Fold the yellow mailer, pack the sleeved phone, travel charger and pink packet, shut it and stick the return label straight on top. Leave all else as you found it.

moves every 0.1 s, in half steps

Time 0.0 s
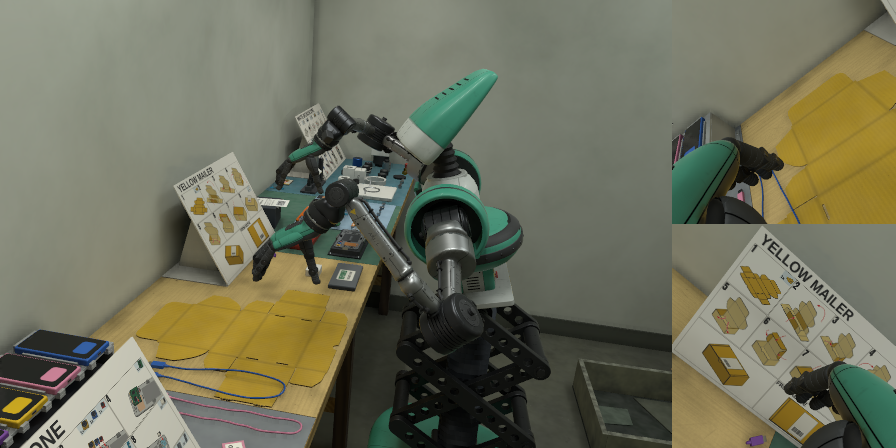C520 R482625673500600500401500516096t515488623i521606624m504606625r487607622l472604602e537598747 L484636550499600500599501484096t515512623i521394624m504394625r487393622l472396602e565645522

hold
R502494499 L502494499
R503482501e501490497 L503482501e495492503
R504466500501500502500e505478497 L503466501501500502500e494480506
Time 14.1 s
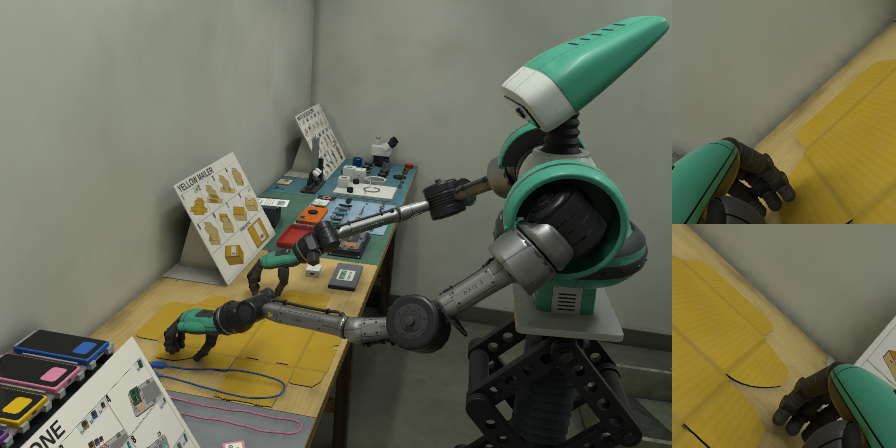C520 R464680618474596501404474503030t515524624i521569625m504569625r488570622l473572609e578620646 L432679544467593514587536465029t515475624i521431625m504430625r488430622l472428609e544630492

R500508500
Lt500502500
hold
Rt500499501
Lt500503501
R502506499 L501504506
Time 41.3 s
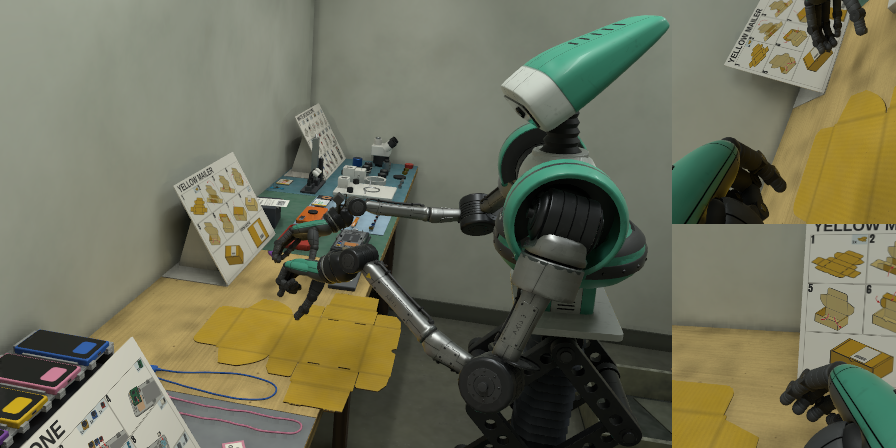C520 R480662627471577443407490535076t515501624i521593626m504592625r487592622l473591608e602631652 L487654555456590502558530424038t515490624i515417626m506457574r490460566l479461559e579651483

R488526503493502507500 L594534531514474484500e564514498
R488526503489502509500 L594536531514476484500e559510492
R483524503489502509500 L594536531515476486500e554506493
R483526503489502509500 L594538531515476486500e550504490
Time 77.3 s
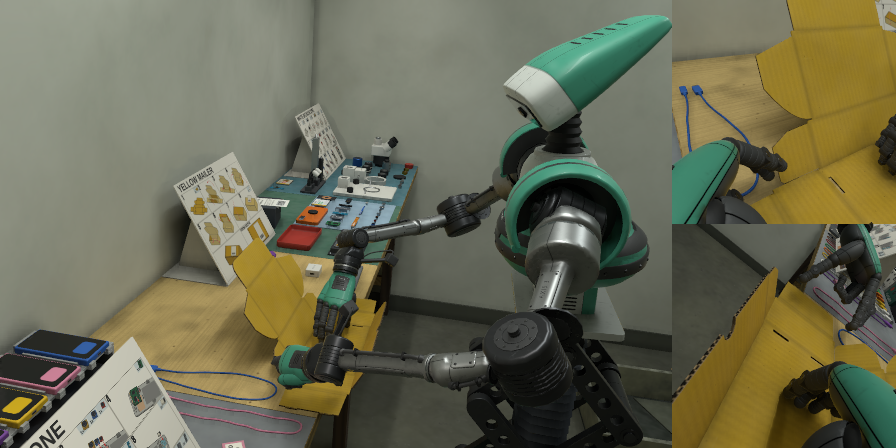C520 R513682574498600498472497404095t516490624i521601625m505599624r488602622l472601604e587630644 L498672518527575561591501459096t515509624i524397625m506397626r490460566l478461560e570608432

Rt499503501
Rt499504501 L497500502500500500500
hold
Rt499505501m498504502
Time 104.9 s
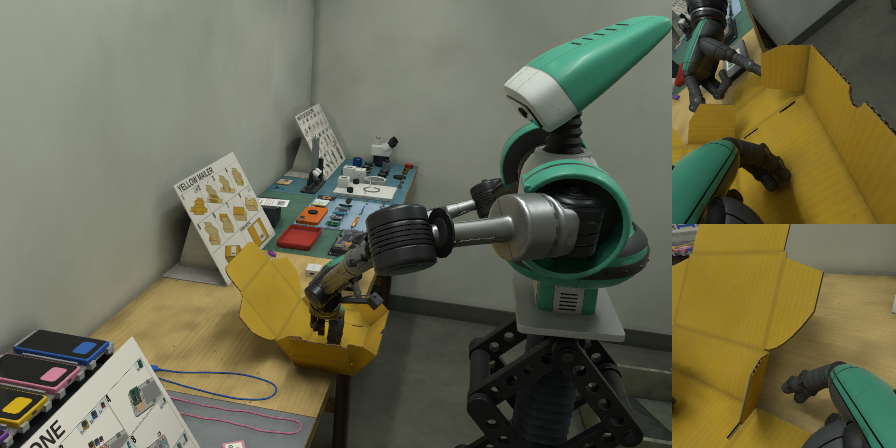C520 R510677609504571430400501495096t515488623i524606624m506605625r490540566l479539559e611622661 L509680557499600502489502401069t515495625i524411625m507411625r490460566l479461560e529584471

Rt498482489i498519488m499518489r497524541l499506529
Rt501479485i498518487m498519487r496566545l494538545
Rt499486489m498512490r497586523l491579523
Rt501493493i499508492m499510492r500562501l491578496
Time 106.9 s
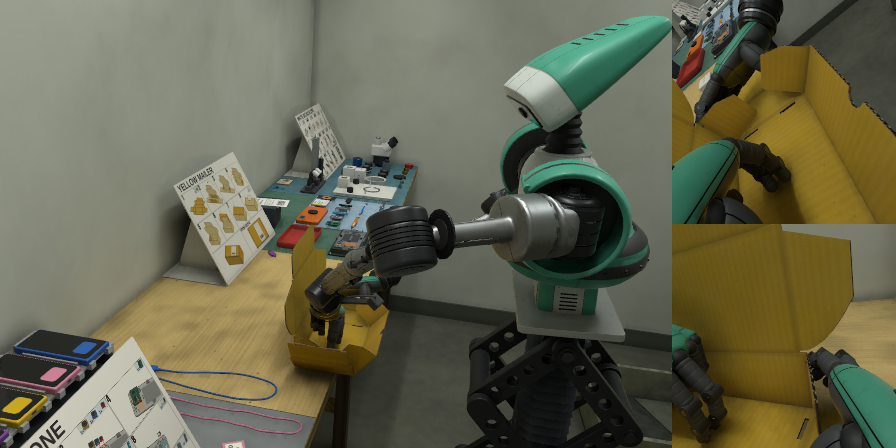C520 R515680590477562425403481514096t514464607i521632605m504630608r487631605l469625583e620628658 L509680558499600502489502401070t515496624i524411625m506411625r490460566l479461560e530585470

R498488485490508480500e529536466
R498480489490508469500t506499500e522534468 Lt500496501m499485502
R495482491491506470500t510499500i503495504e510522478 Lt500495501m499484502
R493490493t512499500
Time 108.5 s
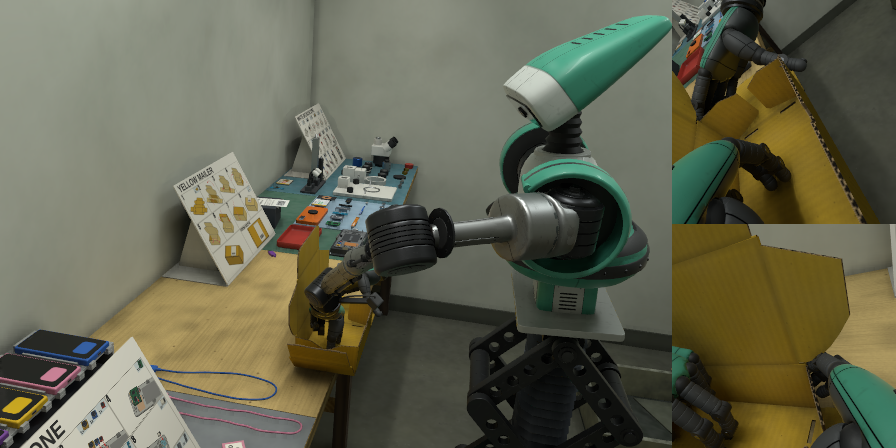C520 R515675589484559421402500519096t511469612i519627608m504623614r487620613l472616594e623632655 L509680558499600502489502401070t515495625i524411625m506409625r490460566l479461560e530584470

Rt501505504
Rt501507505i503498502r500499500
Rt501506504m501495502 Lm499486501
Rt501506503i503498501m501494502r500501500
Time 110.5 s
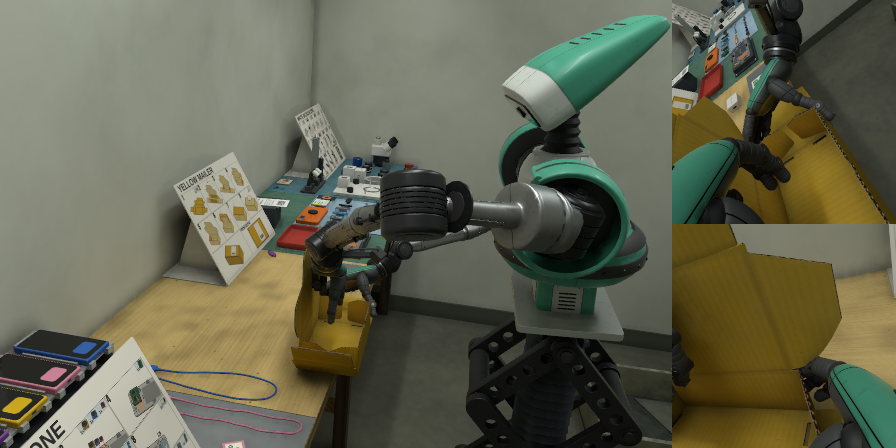C520 R515674588484559421402500520096t509477617i523619615m506617621r487615616l472610598e623632654 L509656557499600501489501401070t515495625i523411625m506409625r490460566l479461560e533569465

Rr500501500 L494436452511494498500
L493464420517492497500
Rt500505501i501500500m499491502 L491484398520490497500
Rt501504501 L493496385522490498500
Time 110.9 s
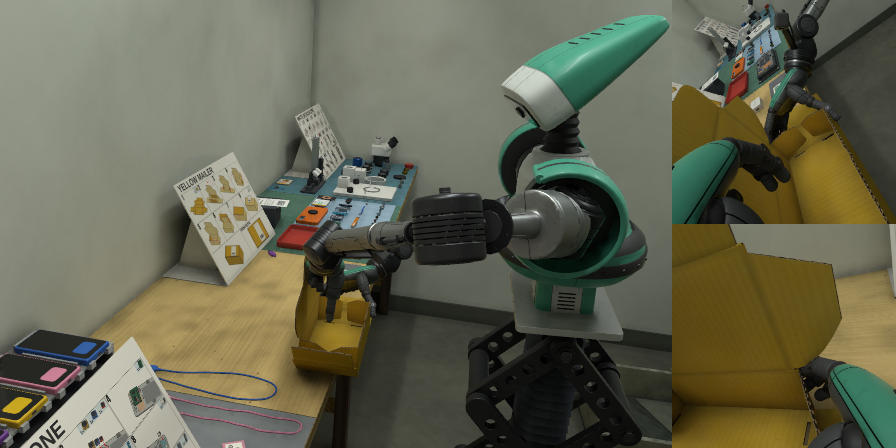C520 R514674588484559421402500519096t509479617i523620615m506618620r487617616l472610598e623632654 L507647540500599514496513401070t515495625i523411625m507411625r490460566l479461560e543570448

Rt501502501m498492502 L493500385525490499500
Rt501501500 L491500386524488497500
L491502386522488498500
Rm499491502 L489508387525490499500
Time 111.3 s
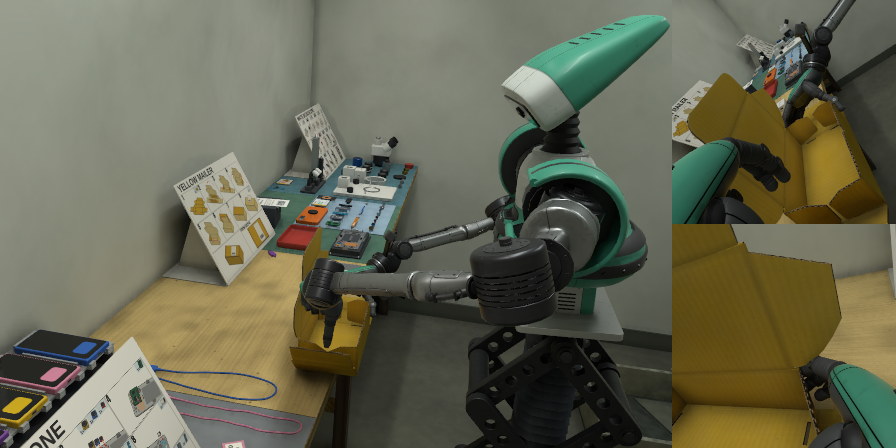C520 R514674588484559421402500519096t511479617i523621614m505618620r487617616l472610598e623632654 L505646518498595530504530405070t515495625i523411625m507411625r490460566l479461560e562580430

Rt499502501i500499501m499490503r500499500 L489520390526492500500
Rt498503501 L486536396528492499500
L485550403528492499500
Rt498503501m499491502r500501500 L488570427526494500500
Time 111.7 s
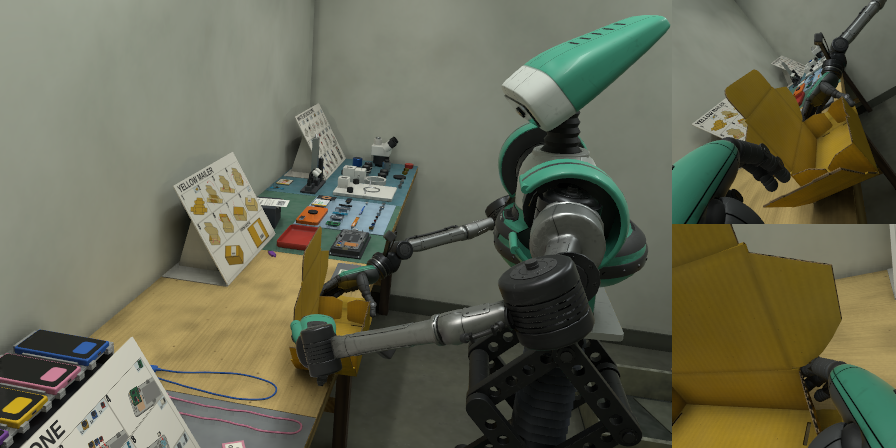C520 R514674588484559421402500519096t511479617i522621614m506618620r487615616l472610598e623632654 L502654497495587548509549413070t515495625i523411625m507411625r490460566l479461560e571584426

Rt499502501m499492502 L493586458523498503500
Rt500501501 L497566483514500503500
Rt501501500i500499500
Rt501501500m499493502 L500502500
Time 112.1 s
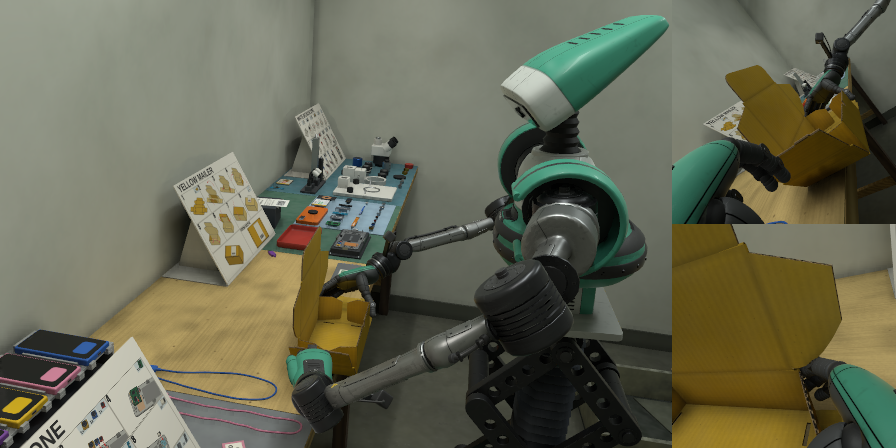C520 R514674588484559421402500519096t511478617i522621615m506618621r487617616l472610598e623632654 L501664494494583556508556418070t515495625i523411625m507411625r490460566l479461560e566588429

L503500501500500500500
Rt498502501m499492502r500499500
Rt497504501i501499501m500491502 L500500500
Rt496505501 L503504512t500497500i500504500m500504500
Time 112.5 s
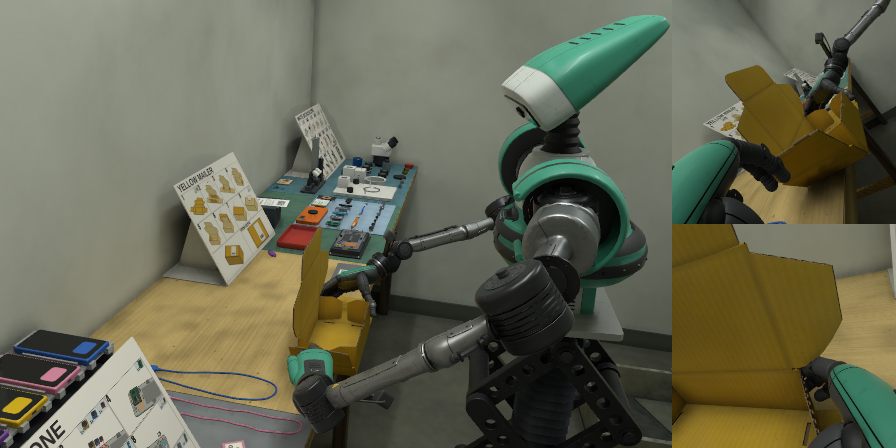C520 R514674588484559421402500519096t511478617i522621614m506618620r487616616l472610598e623632654 L501664494494583556509556418069t515495625i523411625m507411625r490460566l479461560e566588429

Rt497504501 L514512534500496500500e492496502
Rt498503501m499492502r500501500 L521516553t500499500i500502500m500501500e495498503
L519508561503500501500t501490499i500506500m500505499r500500499l500500498e491502505
Rt500501500 L513498560504506500500t500501500i500501500m500501500r500500501l500500499
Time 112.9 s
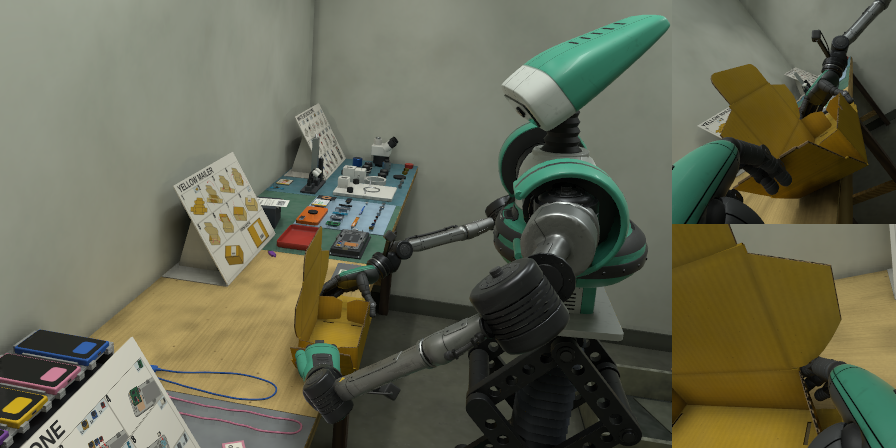C520 R514674588484559421402499519096t509479617i522621614m506618620r487617616l472610598e623632654 L505666505494582557509557418058t515489624i523417625m506416625r490460565l479461559e564588429

Rt501501500 L508488559507510500500t501493500i500504500m500505500r500500499
Rr500499500 L504480556507512500500t500503500i501498500m500498501r500500501l500500501
R500500500 L504480556507514500500
Rt499502501 L502482557507516500500
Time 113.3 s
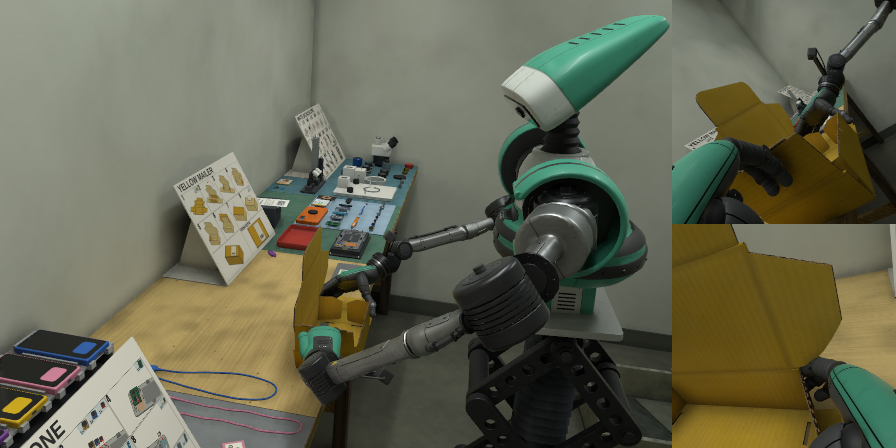C520 R514674588484559421402500519096t511479617i522621614m506618620r487616616l472610598e623632654 L506663516499579561502561421060t515490624i524416625m506415625r490460566l478461559e559589432

Rm499490503 L502486560507518500500
Rr500501500 L503488562506520501500t500501500
Rm499492502 L503492562504520500500
Rt500502501 L503496559504518500500e459504537
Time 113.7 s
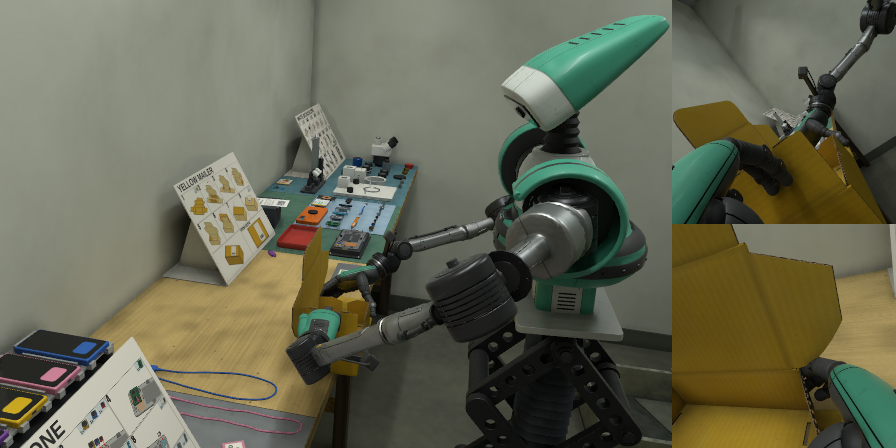C520 R514674588484559421402500519096t510478617i522621614m505618620r487617616l472610598e623632654 L506661529507577563491564424061t515491624i524417625m506415626r490460566l478461560e551590439

Rt500501500i501499500 L505504553502512499500e462504537
Rt501501500r500499500 L505510551497506502500i500497500
L506514548488504503500
Rt500502501i501499501m499491502 L509518546479502504500i499496500m500498500
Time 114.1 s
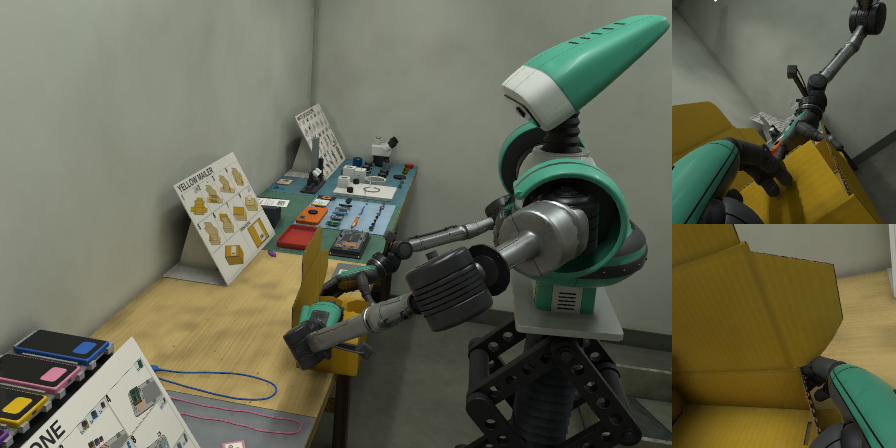C520 R514674589484559421402500520096t510478617i522621614m505619620r487616616l472610598e623632654 L508663539510580559487560421061t515492624i524415625m506417625r490460566l478461560e545591445

Rt500504502i501497502m499490503 L508518544473500505500i499498500m500497500
Rt500505502m500489503 L505516535474500504500i500500501m500497500
L502510518485500502500i500501500
Rt500505502i501498501m499491502 L500504504
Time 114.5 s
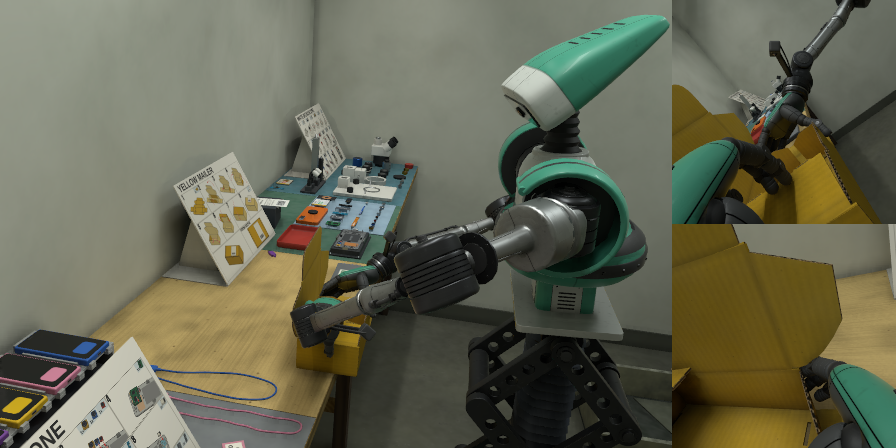C520 R514674589484559421402499520096t509478617i522621614m506618620r487616616l472610598e623632654 L508666544509587548486549414063t515492624i523414625m506414625r490460566l478461560e541587449

hold
Rt500503501i501499501m499491502r500501500
L500500500498500501500t500498500i500503500m500501501
L501502506492500502500t500495500i500506500m500505501
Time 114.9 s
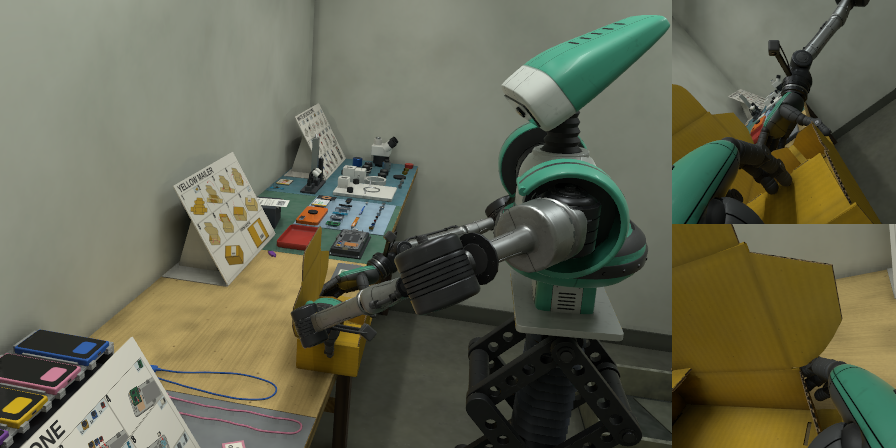C520 R514674588484559421402499520096t509478617i522622614m505618620r487617616l472610598e623632654 L509666544508588547486548414061t515491624i523416625m506414625r490460566l478461560e541587449

Rt501502501r500499500 L503502512485500502500
L503504512480500503500t500499500i500505500m500505500
L502504508480500503500t500499500i500505500m500505500
Rt501502500m499492502r500501500 L501506506480500503500t500499500i500505500m500505500e487478517
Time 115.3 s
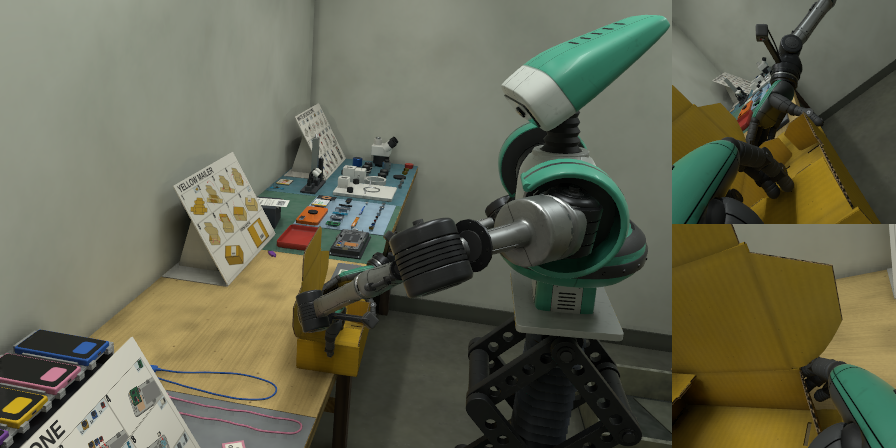C520 R514674589484559421402499519096t509478617i522621614m505618620r487615616l472610598e623632654 L509666545506593536485537408057t515493624i523422625m506419625r490460566l478461560e539583452

L499508503479500504500t500499500i500505500m500505500
L500510500479500504500i500505500m500505500e488478519
Rt500502501i501498501m499491503r500499500 L499508498480500505500i500505500m500506500e490478518
Rt499503501m499489503 L500510500482500504500i500505500m500506500e489476521
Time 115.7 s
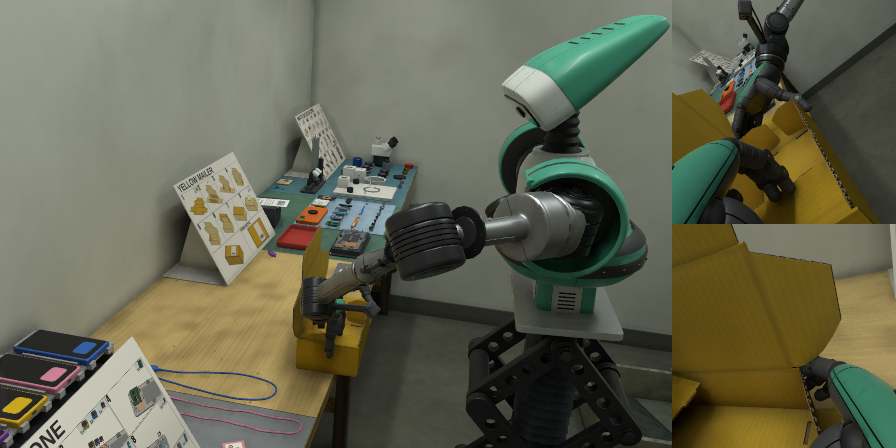C520 R514674588484559421402499519096t510478617i522622614m505619620r487616616l472610598e623632654 L509668545503597523484523404053t515492624i524426625m506423626r490460566l478461560e537578455

L500510500480500503500i500505500m500506499e486472527
Rm499490502r500501500 L500508500479500504500t500491500m500504499r500500499l501500499e486474530
L499508498479500504500i500502499r500500498
L499506498479500504500t500490500i500504499m500504499r500500497l500500498
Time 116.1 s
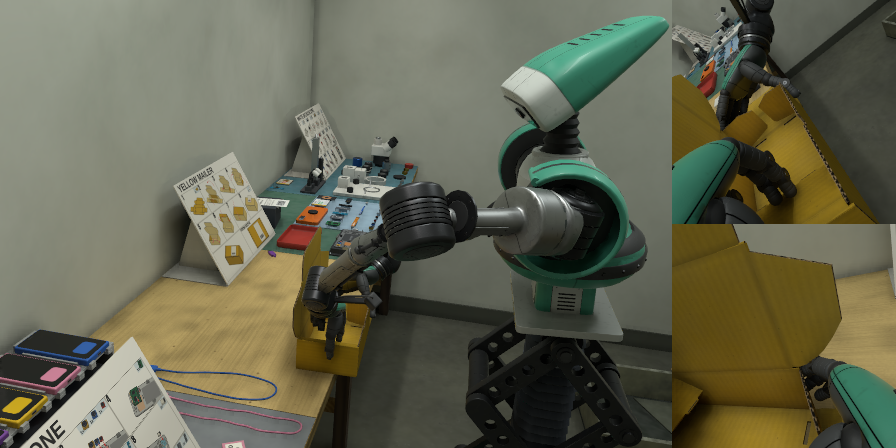C520 R514674588484559421402499519096t510479617i522622614m506619620r487617616l472610598e623632654 L509670545502600509484509402045t515487624i524428625m506426625r490460565l479461559e534573460

L498506501480502503500i500506499m500505499e489470535
L498504501486502504500m500506499
L499504498492500502500t500494499i499506499m500505499
L500504496t500493499m500504499e500502500
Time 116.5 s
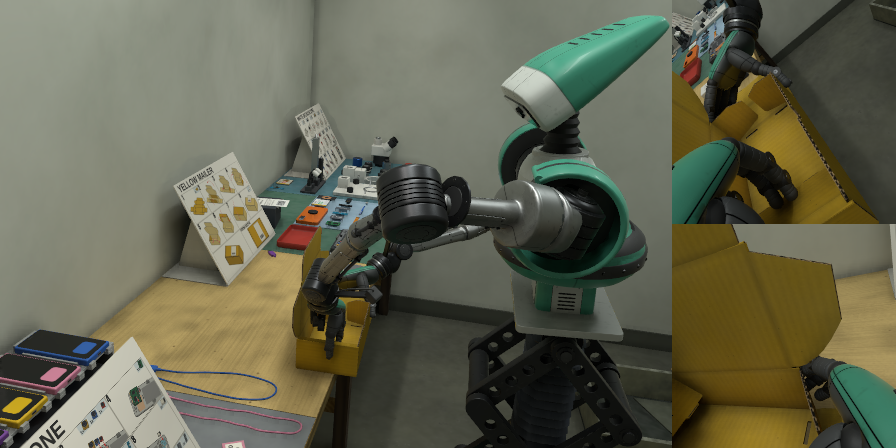C520 R514674588484559421402499519096t510479617i522622614m506619620r487617616l472610598e623632654 L509671544500600501484501401038t515483624i524432625m506430625r490460563l478461557e532568466

Rt499503501m499489503r500499501 L500504496497500499500i499505499m500504499e502508492
L500504496t500494499i500505499m500504499e502508492
Rr500498501 L500504496t500494500i500505500m500504500r500499499l501500499e502510492
Rr500498501 Li500505500m500504500e502510492
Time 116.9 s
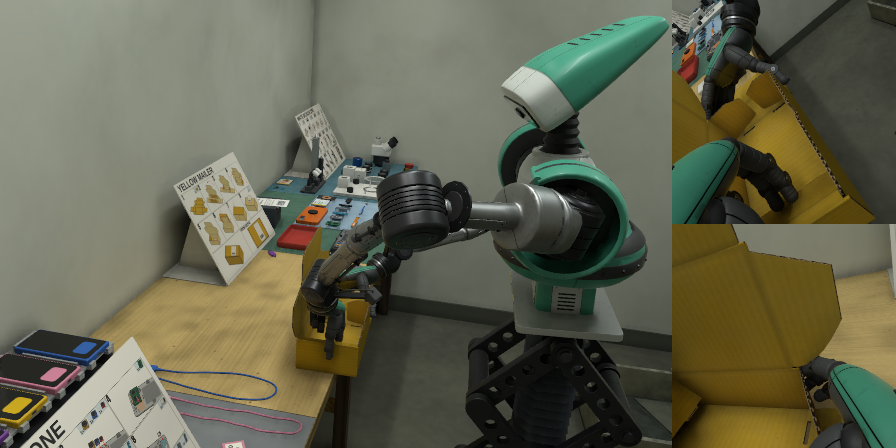C520 R514674588484559421402499519096t510479617i522622614m506619620r487615617l472610598e623632654 L509672543500600500483500401032t515480624i524434625m506432625r490459563l479461557e533570465

Ri501498501 L500500496t500494499i499506499m500504499
Lt500492499i499508498m500506499
L500500496t500491499i499508498m500506499r500500499l500499499e504508488
Lt501490498i499508498e505512485
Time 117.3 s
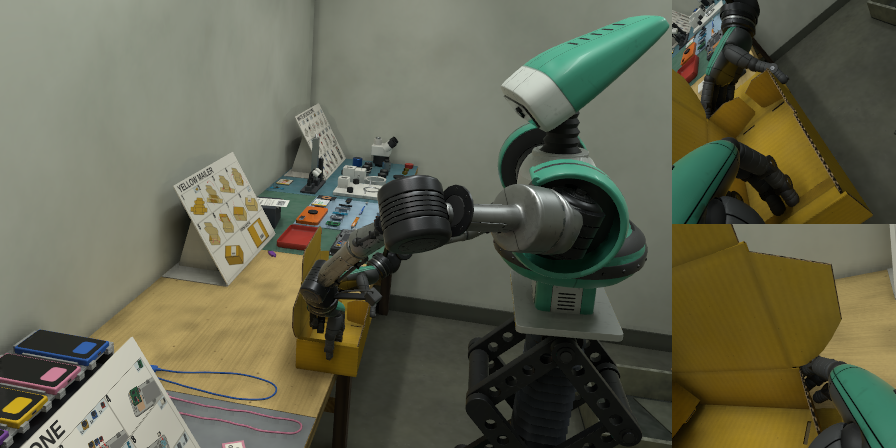C520 R514674588484559421402499519096t510479617i522622614m506619620r488614617l472610598e623632654 L508672543500600500483500401025t515477624i523438625m507437624r490459562l479460556e533571463

L501500497t501489498i499507499m499505499
L501500497t501488497i499508498m499505498
L501498497t501487497i499508498m500506498r499500499e504510491
Lt501486497i499509497l500500499e504514488
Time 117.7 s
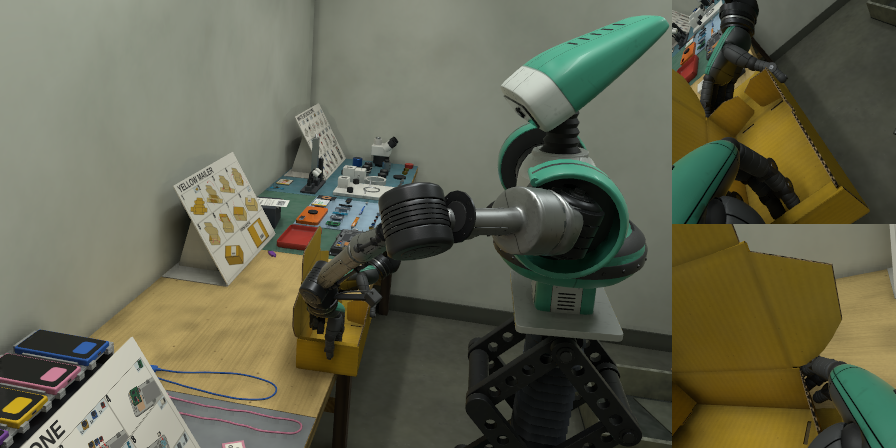C520 R514674589484559421402500519096t510479617i522622614m506619620r488614617l472610598e623632654 L508672542500600500483500401017t515473623i523441624m506441623r490459561l479460556e534573461

L499498498t501486497m500504499
Rt500502501m499490503r500499500 L501498497t501485497i499509498m499505499r500499499
L499496498t501485496i499509498m499505499e503506493
Lt501484495i499510497m500506498e504512491
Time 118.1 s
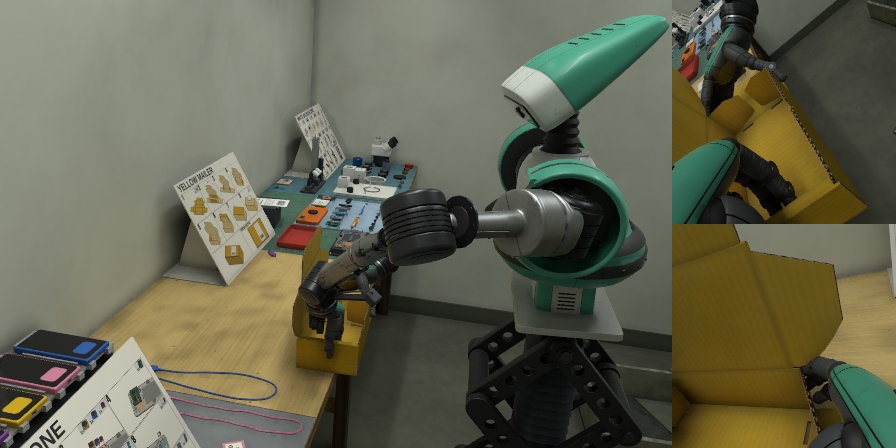C520 R514674589484559421402500519096t509478617i522622614m506619620r488613617l472610598e623632655 L508672541500600500483500401009t515469623i523445624m506445623r490458560l478460555e534575459

L501498497t502482494i499511496m500507498r500500499l500500499
Lt502482494
L500496500t502482494i498509496m500506498r500500499e505508490
Lt502480493i498511496m500507497
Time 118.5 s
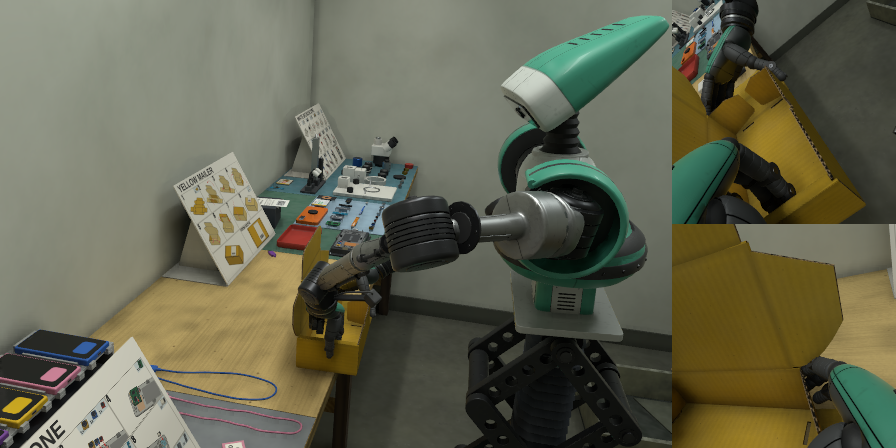C520 R514674589484559421402500519096t510478617i522622614m505619620r488613617l472610598e623632655 L508671541500600500483500401004t515467622i523447624m506447623r490459559l478460554e535576458

Lt502479493r500499499l501499499
Rt501502500r500501500 Lt502477492i497513495m499509497
Lt502475490i496514494m499510496
Lt503474490r500500499
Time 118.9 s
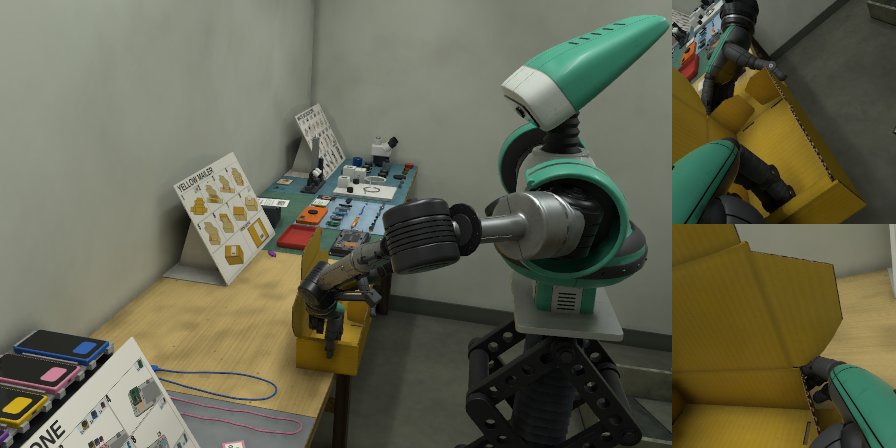C520 R514674589484559421402500519096t511479617i522622614m505619620r488614617l472610598e623632655 L508671541500600500483500401004t515467623i522448625m507448624r490458559l479459553e535577457

Rt499502501m499489503r500499500 L500502500t503473489i498515494m498510495l500500499
Rt498503502i501497502 L502508499t503475490i498513494m498509495r500499498
Rm499488503 L502516499t502479492i497511495m499507496l500500498e501518497
Rm499490502 L502520499t501480493i495508496m500505497r500499498l500499499e501524497
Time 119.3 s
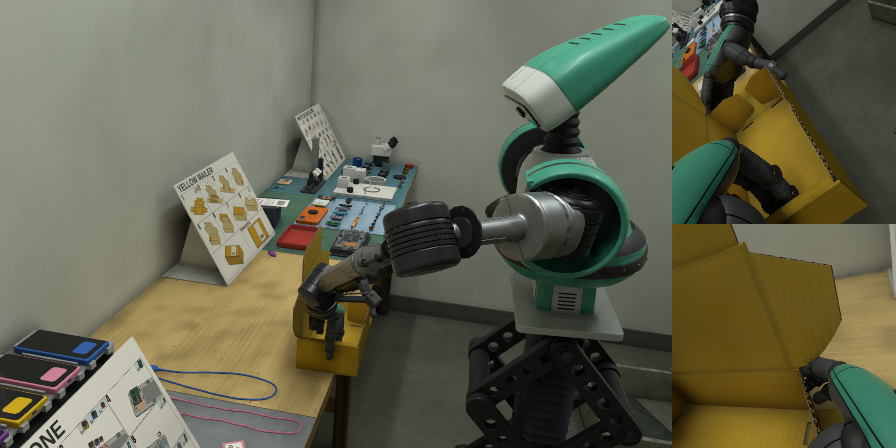C520 R514674589484559421402499519096t509477617i522621614m505618620r488613617l472610598e623632654 L508672541500600500484500401004t515467623i524449625m506449623r490457557l478459552e536578457

Rt500504501i501499500m499490502r500501500 L501526497t501482494m500504499e501524497
Rt501503501m499491502 L501530497t502483495i497507497m499505498
L501534497t502484495
L501534497
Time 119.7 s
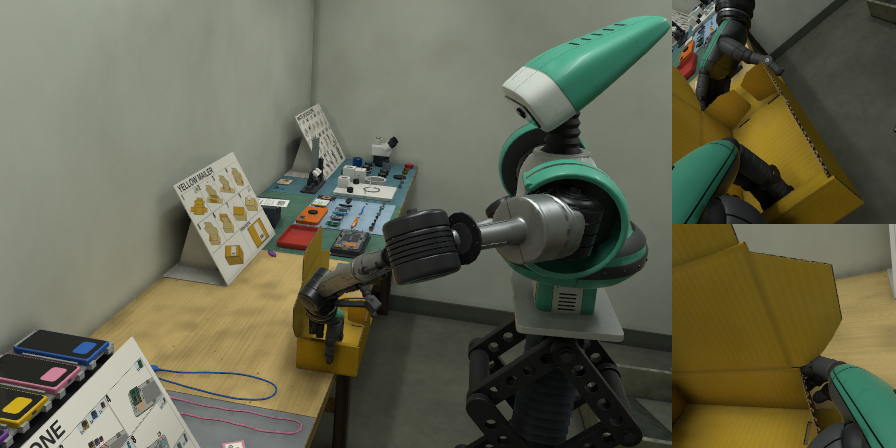C520 R515674588484559421402499519096t510478617i522621614m505619620r488614617l472610598e623632654 L508675541500600500483500401004t515468623i523449624m506449623r490457556l478458551e536581457

Rt500503501i501498501m499489503r500499500 L501530497t502485495i499506498m500504498
Rt499504501 L501532497
R498500508503500498500 L501534497t501485496
R501500528510498496500m500489503 L501532494
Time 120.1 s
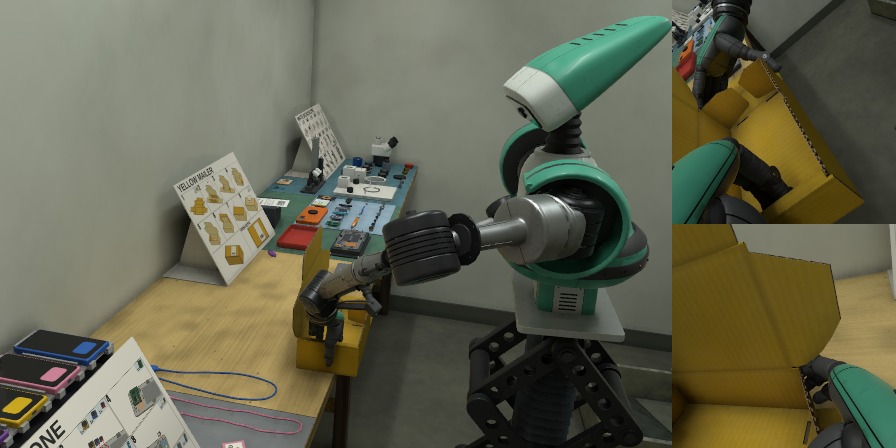C520 R515674589484560422402499519096t511479617i523621614m506619620r488613617l472610598e623632655 L508676541498600500483500401005t516469624i523450624m506450623r490457554l478458551e535582458

R501500548517498497500r500501500
R503498562521498496500
R504496556520498495500t506496499i498496503m499505497r500504498l499504497
R503496555520498495500t506496500i498496504
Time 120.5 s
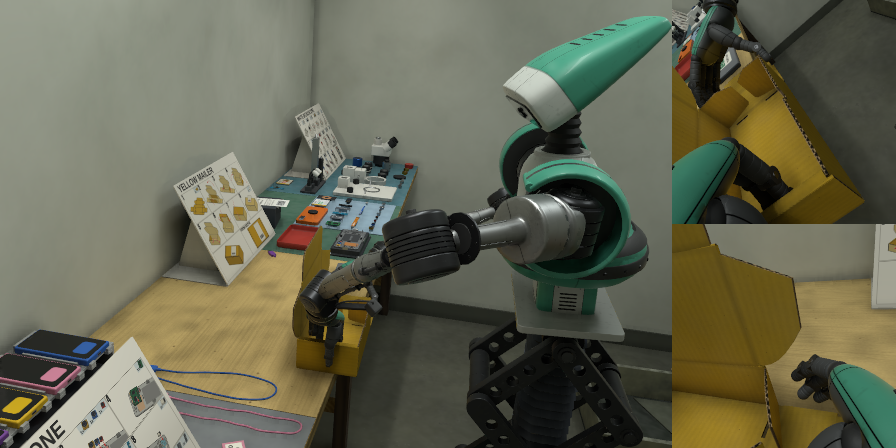C520 R517673600487570430402499518096t512479618i522618616m505612621r488615617l472612597e624626660 L508676541498600500483500401005t516470624i523450624m506450622r490457553l478458551e535582458

R500498542517498497500m499507497
R497500523l500501499
hold
hold
